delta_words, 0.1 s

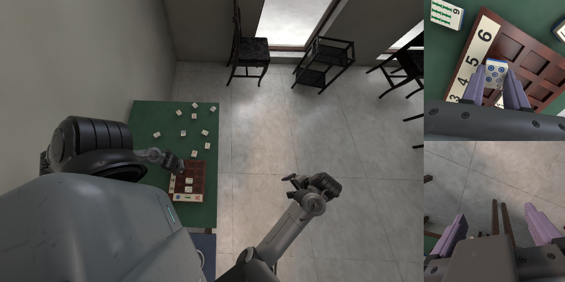R 384 711 33, 0 100 0, 51 0 -86, 94. L -200 860 149, 0 100 0, 96 0 28, 31. Base. Head 59 69. Camera 929, 0 93 36, 100 0 0

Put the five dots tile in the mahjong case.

R right 0 L right 4 down 1 near 10 cw 10 close 31 B500500500
